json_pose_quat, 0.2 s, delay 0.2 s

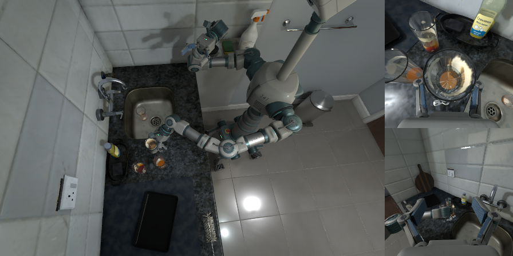R 470 -128 485, 83 55 -7, 55 -83 -5, 96. L 761 74 82, 70 25 -67, 33 -94 0, 64. Camera 664 432 1099, -15 -36 -92, -95 30 4
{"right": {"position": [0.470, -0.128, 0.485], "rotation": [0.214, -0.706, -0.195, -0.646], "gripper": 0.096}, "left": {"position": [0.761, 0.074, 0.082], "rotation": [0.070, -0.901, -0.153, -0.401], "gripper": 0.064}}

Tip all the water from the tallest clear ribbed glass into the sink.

{"right": {"position": [0.469, -0.129, 0.485], "rotation": [0.214, -0.706, -0.195, -0.647]}, "left": {"position": [0.752, 0.049, 0.110], "rotation": [0.030, -0.911, -0.066, -0.405], "gripper": 0.054}}
